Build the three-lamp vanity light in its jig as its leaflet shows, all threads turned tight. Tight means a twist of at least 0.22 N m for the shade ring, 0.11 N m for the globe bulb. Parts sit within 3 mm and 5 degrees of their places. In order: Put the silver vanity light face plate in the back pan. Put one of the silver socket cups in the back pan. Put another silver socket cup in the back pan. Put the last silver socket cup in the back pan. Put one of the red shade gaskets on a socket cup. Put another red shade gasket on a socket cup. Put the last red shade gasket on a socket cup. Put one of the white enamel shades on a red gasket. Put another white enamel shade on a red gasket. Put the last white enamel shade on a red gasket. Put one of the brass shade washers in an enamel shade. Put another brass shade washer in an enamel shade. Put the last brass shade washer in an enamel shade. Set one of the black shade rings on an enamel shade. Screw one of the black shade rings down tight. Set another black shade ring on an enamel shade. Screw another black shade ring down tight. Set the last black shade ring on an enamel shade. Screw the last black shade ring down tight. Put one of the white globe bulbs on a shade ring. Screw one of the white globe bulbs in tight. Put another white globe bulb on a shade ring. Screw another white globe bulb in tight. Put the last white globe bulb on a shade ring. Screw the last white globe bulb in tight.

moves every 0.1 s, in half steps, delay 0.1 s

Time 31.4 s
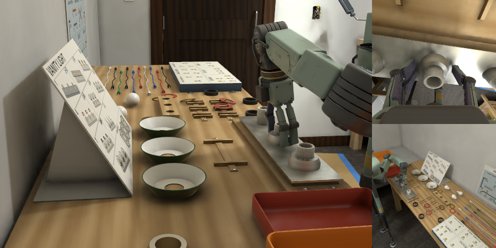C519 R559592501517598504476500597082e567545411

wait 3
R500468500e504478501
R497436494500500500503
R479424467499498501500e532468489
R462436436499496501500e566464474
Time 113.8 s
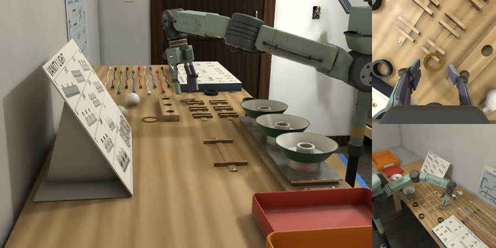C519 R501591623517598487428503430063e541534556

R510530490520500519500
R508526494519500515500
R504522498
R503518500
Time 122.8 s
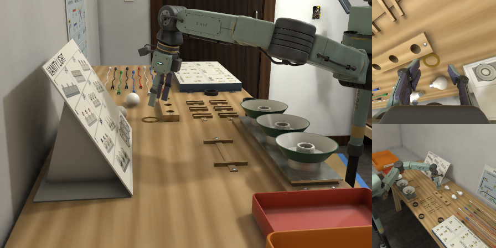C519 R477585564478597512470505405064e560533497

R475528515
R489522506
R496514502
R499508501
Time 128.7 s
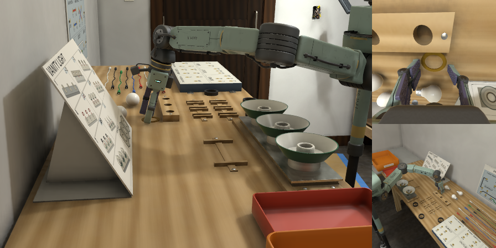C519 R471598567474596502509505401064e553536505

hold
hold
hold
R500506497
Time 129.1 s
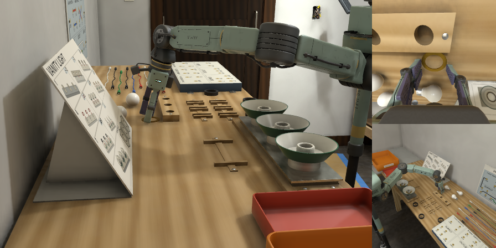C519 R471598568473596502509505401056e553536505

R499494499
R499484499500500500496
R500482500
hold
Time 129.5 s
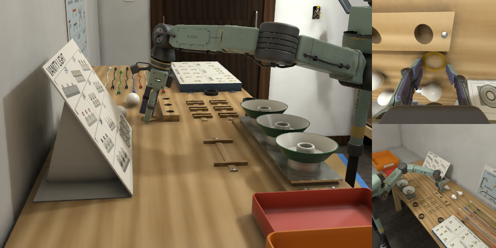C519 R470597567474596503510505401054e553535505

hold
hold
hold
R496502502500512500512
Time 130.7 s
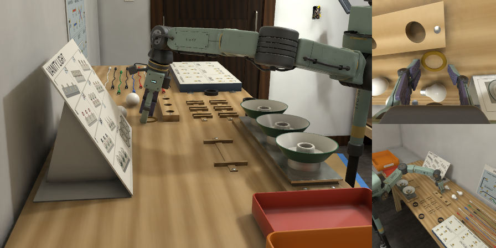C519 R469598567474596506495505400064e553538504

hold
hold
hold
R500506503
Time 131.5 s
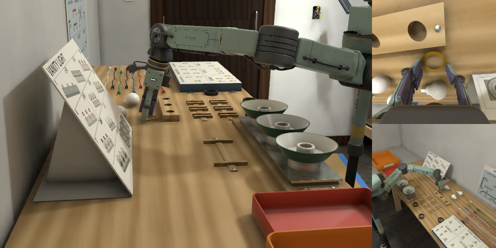C519 R469596568474596506495505400055e553537504

R499498499
hold
hold
hold
R501470499
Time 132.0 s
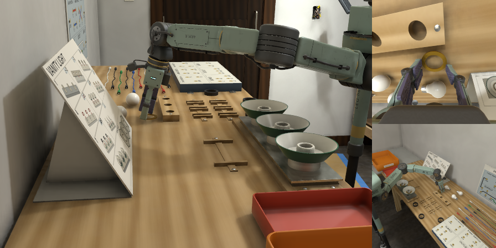C519 R469596567474596506495505400055e553537504

R508444491
R534442464500510500500
R563460433500518500500
R577472413500522500500
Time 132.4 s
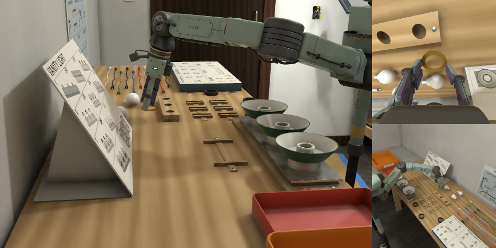C519 R472587564474596507492505400055e557532501

R583476410500524500500
R584478412500524500500
R584478412501524499500
R583478413500524497500
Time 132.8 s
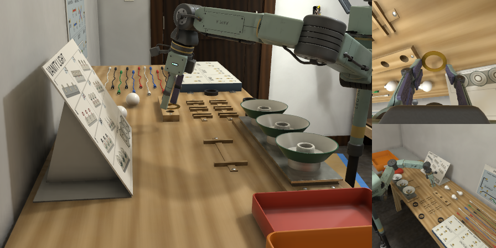C519 R489581546474596511476505403055e575531483

R581478412499524499500
R583478410500524500500
R583478410501524499500
R581478412500524497500
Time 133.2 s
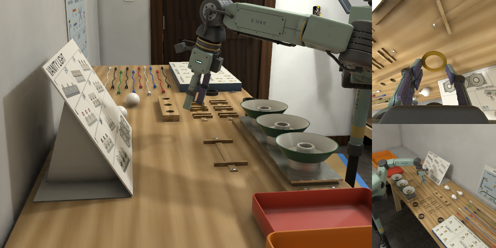C519 R506576527476596515460504409055e596533470

R583478413499524499500
R583480413499524499500
R581482412501524499500
R581486412501524499500
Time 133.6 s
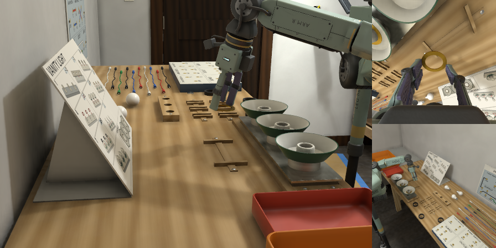C519 R524571508479596519444504417055e617538463

R583492410500524500500
R583498410499524499500
R581504412499524499500e581512505
R577506419500522500500e575498511
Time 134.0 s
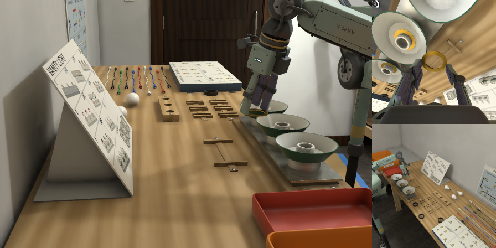C519 R542569489482596522430504428055e635545461

R573508423500520500500e575482517
R561510436501518499500e557482516
R551512444500514497500e547476517
R539518457499510499500e533488512
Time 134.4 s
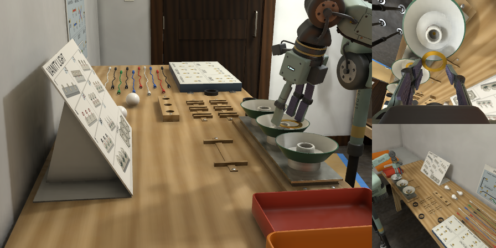C519 R557571473486596525420504440055e650543464

R528522468499508499500e520504505
R517522483
R507520493
R501512499
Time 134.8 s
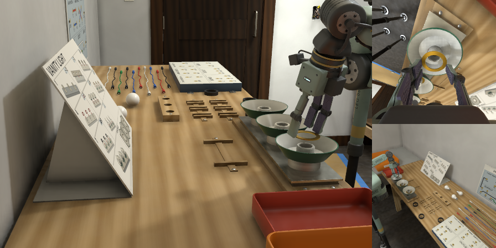C519 R563575466488596526417505444055e655543465

R500506500
hold
hold
hold
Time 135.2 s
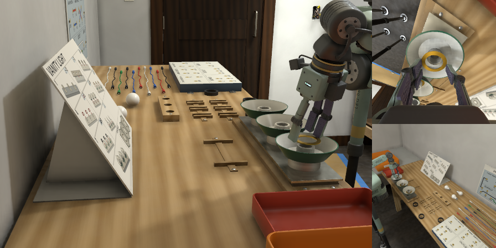C519 R563577466488596526417505444055e656544465

R499508499
R497518500
R499520501
R500518500
R500520500
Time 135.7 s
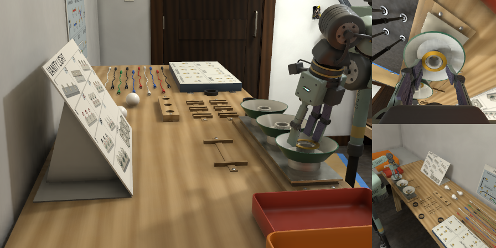C519 R563579466488596526417505444055e656545465

R500524500
R500520500
R500510500
R500504500
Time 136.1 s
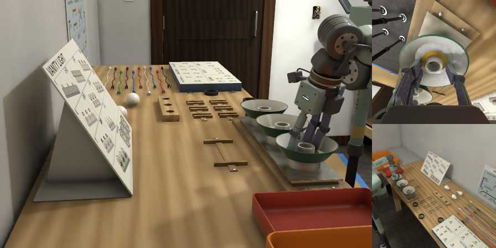C519 R563584466488596526417505444055e656548465

hold
hold
hold
R500500500500500500506
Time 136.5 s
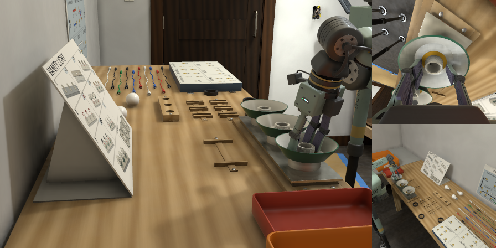C519 R563585466488596526417505444055e657548465

hold
hold
hold
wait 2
R500470508500500500505
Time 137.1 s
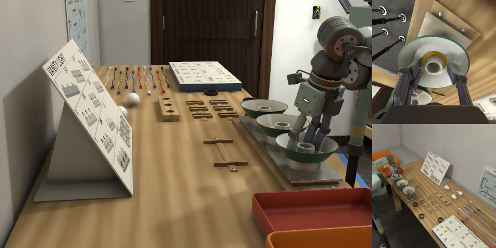C519 R563585466488596526417505444061e657548465

R499442524500496500500
R496434560498476493500
R494444594498456487500
R493456615498446484500e498416523
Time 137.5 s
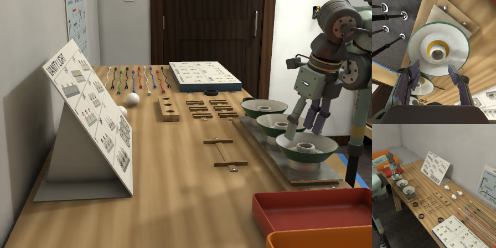C519 R563575472488596524421506439066e656542466

R492468622498446484500e491412527
R490480623498446484500e476442513
R492488628500444486500e456478497
R492498625500446489500e442496486
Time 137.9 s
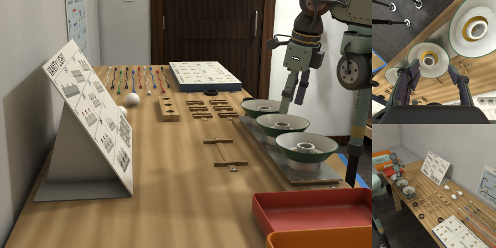C519 R561568497491598517452511413066e654525470

R492506625497446489500e419502481
R490510629497444489500e395506480
R492510625498444490500e379506487
R492510628498444490500e361502498
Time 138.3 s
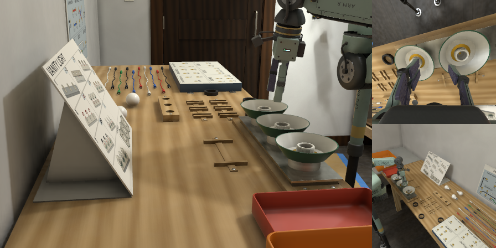C519 R559568524494599511492511401066e637524467

R490510626497444492500e348496515
R489510628496444493500e337496532
R492512622496444493500e337500549
R493526612496450493500e350508559
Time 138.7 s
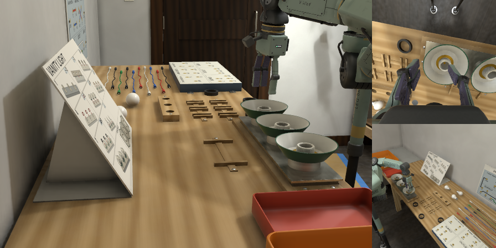C519 R557570551496600505533506406066e605523471

R494540599497456494500e366522563
R494550582497464497500e392526555
R496554562499472499500e429512548
R497554541500480500500e458506532
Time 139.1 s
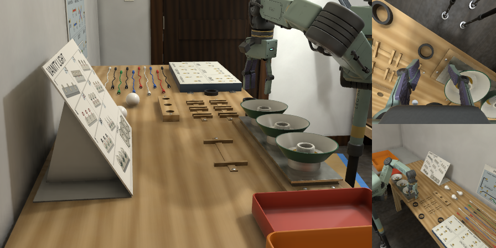C519 R556578572499600500562501421066e577525484

R498548526500488500500e466520518
R497534511e475534506
R499524504e483534500
R499514501e491522497
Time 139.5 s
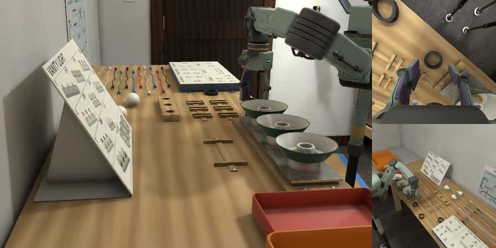C519 R556588578500600500569500428066e569529489

R500506500500498500500e496510499
Re499504499
R500502500
hold
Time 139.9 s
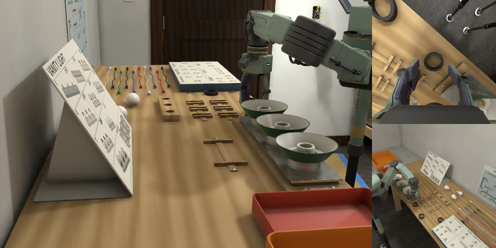C519 R556590578500600500570500428066e567532489

hold
R501516501
R501534501503502500500
R501536501
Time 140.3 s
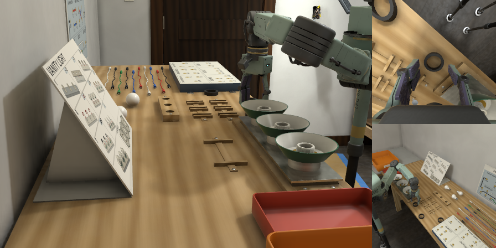C519 R556591579500600500570500428066e567532489

R501530501
R501520501
R500512500
R500506500
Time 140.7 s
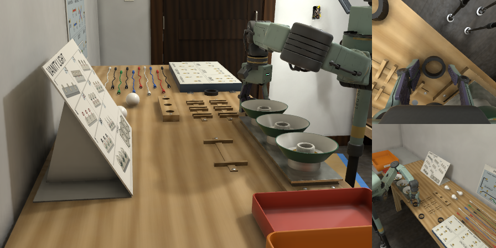C519 R556598579500600501569501428066e566535488

hold
hold
R500500500500500500481
hold
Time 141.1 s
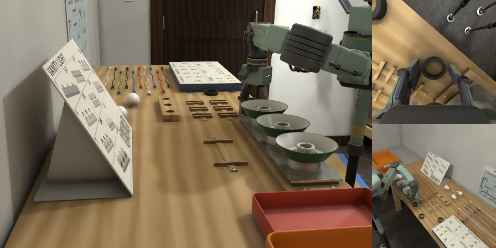C519 R556599579500600501569501428066e566536488

hold
hold
hold
hold
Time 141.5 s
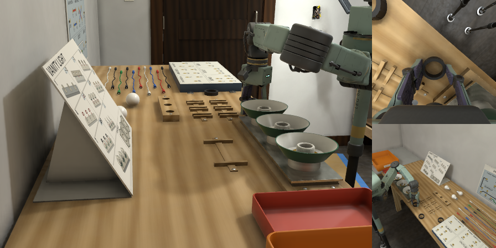C519 R556599579500600501569501428052e566536488

hold
R500500500500500500492
hold
hold
hold
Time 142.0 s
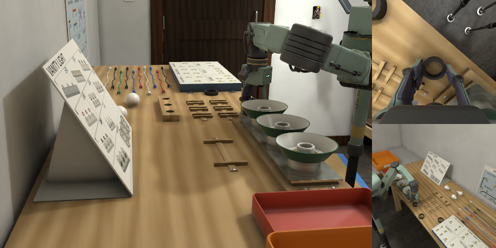C519 R556599579500600501569501428051e566536488

hold
R500470494500498500500
R498438484500492500500
R499414463500478500500
R500406442499462499500e564464462
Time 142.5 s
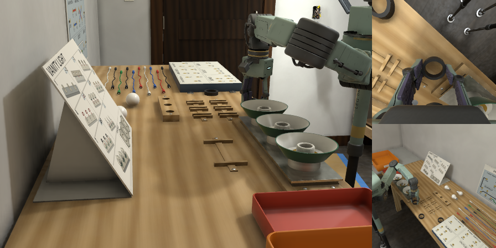C519 R556590576500600501572501431051e569533487

R499410422499452499500e582470451
R501426409499448499500e593480448
R500452401499442499500e601490447
R500478404499440499500
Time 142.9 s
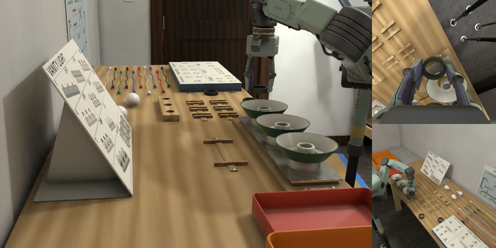C519 R556572560499600501592501460051e586527477

R499498411499444499500
R499508422499452499500
R499516443499462499500
R501522465499474501500
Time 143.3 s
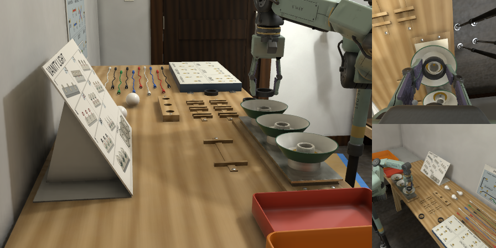C519 R556572542500600501600500498051e605527469

R500522486499486501500
R498518496
R499512501e494510497
R500506500
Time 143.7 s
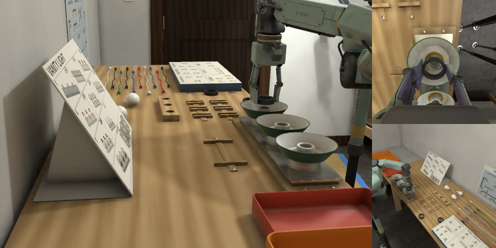C519 R556576539499600501600500507051e610528467

R500502500
hold
hold
R501510501
R501520501
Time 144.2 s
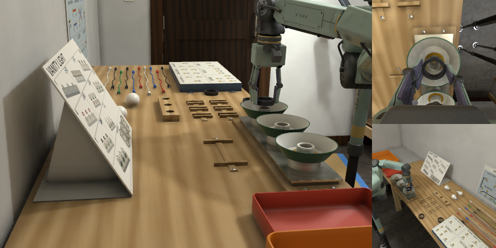C519 R556577539499600501600501507051e609530467

R500524500
R499522499
R500516500
R500512500
